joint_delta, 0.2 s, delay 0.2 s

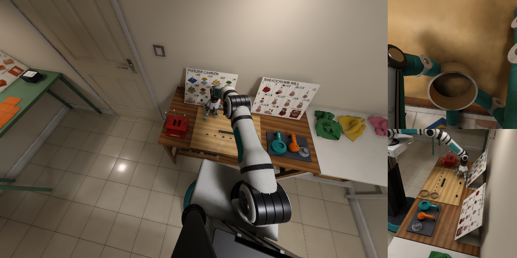R joints -23 81 50 0 48 -31, 694 267 26, 0 0 -100, 59 81 0, 57, tips 0 -36 138, 103 -33 137, 21 30 138, -21 29 138, -104 -34 137. Torso joints 886. Base. Camera 5 209 963, 45 14 -88, 31 -95 0

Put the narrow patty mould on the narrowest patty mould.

R502485516500499496485t500503499i498501501m499498499r502498499l505501503 B500500500
